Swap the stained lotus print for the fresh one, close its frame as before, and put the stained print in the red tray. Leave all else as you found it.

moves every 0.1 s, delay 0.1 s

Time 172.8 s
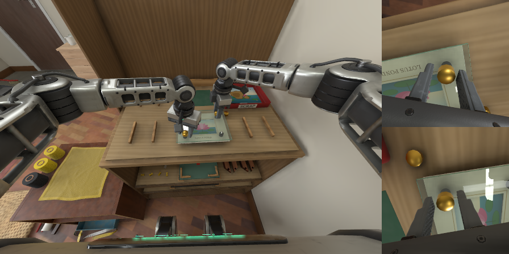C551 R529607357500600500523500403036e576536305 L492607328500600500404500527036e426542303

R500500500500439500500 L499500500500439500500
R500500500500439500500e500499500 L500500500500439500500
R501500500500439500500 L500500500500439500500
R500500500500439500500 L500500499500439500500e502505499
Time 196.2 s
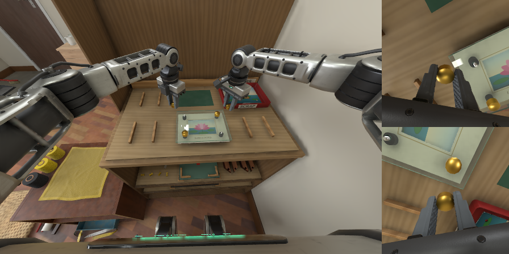C551 R541598358500600500435500576025e584532302 L479598362500600500585500447025e434540305

R493500479500464500500e510500495 L509501495500447500500
R492500479500464501500e510498495 L509500495500446500500
R493501479500464501500e509497496 L509501495500446500500
R493499480500464500500 L508499495500446500500
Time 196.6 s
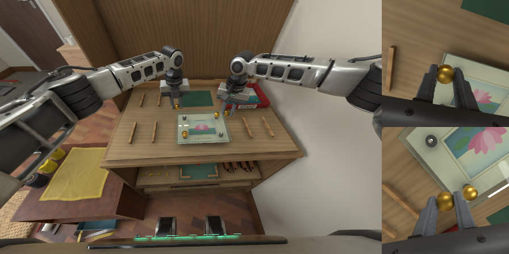C551 R537599349500600500405500531025e588531300 L483599360500600500597500522025e435541305

R493498480500464500500 L509498495500446500500
R493500479499464500500 L509500495500446500500
R493501479499464500500 L509501495500447500500
R493500480500465500500 L509500495500447500500e504502499
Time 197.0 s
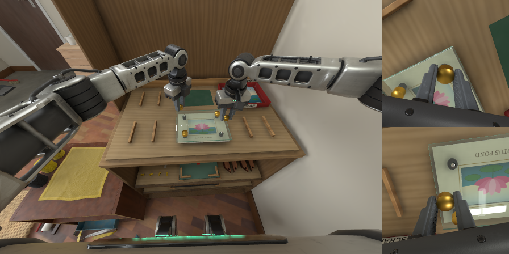C551 R535598340500600500402500478025e591530298 L487598358500600500553500585025e437543305

R493499481500467500500 L508499495500450500500e504501500
R494500482500470500500 L507500496500455500500e504502500
R495500487500477500500 L506501497500465500500
R497499491499484500500 L504500498500476500500
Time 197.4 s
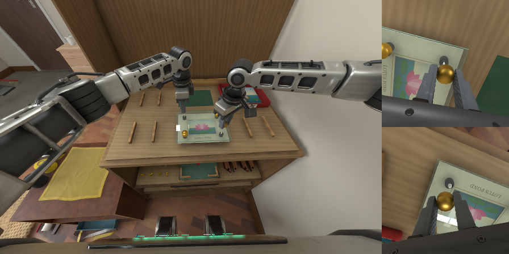C551 R532598332500600500423500436025e593531297 L490598356500600500486500599025e439544305

R499500495499491500500 L502499498500487500500
R499500498
L500500500
L500500501500500500500
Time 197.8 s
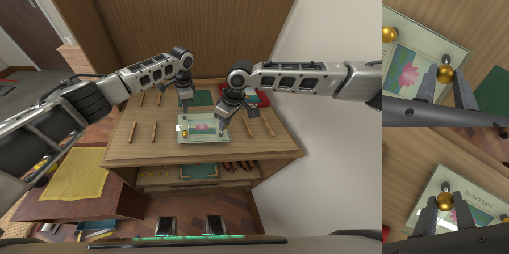C551 R531598330500600499431500428025e594531297 L491598355500600500470500595025e439545305

hold
hold
R500509500 L500509500
R500517501 L500517500
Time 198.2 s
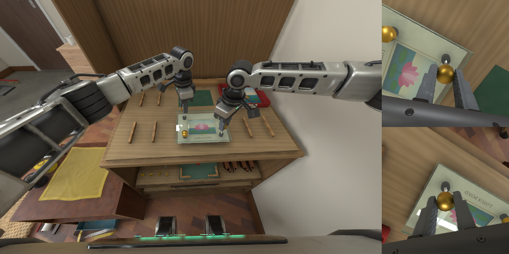C551 R531598330500600499430500428025e593531297 L491598355500600500470500595025e440545305

R500518501 L500518500
R499514500 L500514500
R500510500501500500500 L500511500
R500508500 L500508500
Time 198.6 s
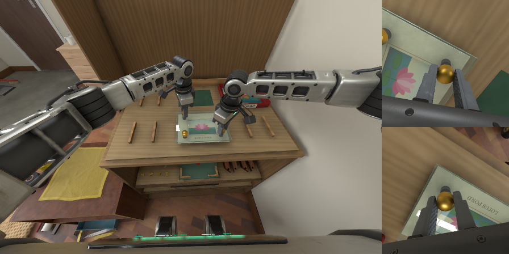C551 R531605330500600499430500428025e593534297 L491606355500600499470500595025e440548304

R500505500 L500505500
hold
hold
R500500501500509500500 L501501500500509500500
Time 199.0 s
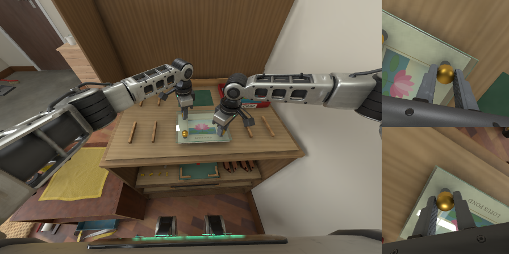C551 R531607331500600500430500428025e592535297 L491607356500600500470500595025e441549304

R500500501500521500500e499497501 L501501500500521500500
R500500501500539500500 L501501500500539500500
R500500501500553500500 L501501500500553500500e498494501
R500500500500559500500 L501501500500559500500
